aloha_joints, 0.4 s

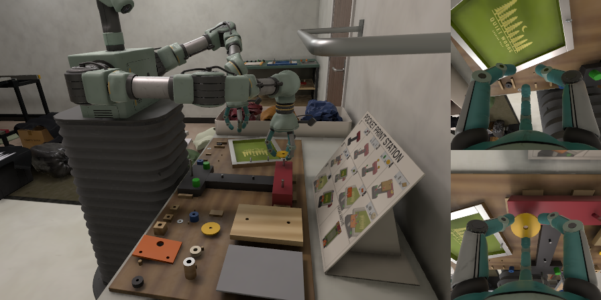R joints 88 3 -96 54 -119 101 -40, 609 -12 111, 0 0 -100, -50 -87 0, 45, tips 0 -30 146, 27 16 146, -26 15 146. L joints 114 36 -126 122 -104 73 -13, 416 179 140, 0 0 -100, 34 -94 0, 39, tips 0 27 147, 24 -14 146, -24 -14 146. Torso joints 330. Base. Camera 623 -947 521, -21 90 -39, 98 21 -6
[1.995, 0.636, -2.201, 2.129, -1.819, 1.281, -0.219, 0.27, 0.000, 0.027, 0.147, 0.024, -0.014, 0.146, -0.024, -0.014, 0.146, 1.539, 0.060, -1.680, 0.949, -2.076, 1.755, -0.704, 0.32, 0.000, -0.030, 0.146, 0.027, 0.016, 0.146, -0.026, 0.015, 0.146, 0.330, 0.000, 0.000, 0.000]

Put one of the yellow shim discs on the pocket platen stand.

[1.995, 0.636, -2.201, 2.129, -1.819, 1.281, -0.219, 0.27, 0.000, 0.027, 0.147, 0.024, -0.014, 0.146, -0.024, -0.014, 0.146, 1.506, 0.053, -1.684, 0.922, -2.082, 1.724, -0.708, 0.21, 0.000, -0.024, 0.144, 0.019, 0.011, 0.144, -0.018, 0.010, 0.143, 0.330, 0.000, 0.000, 0.000]
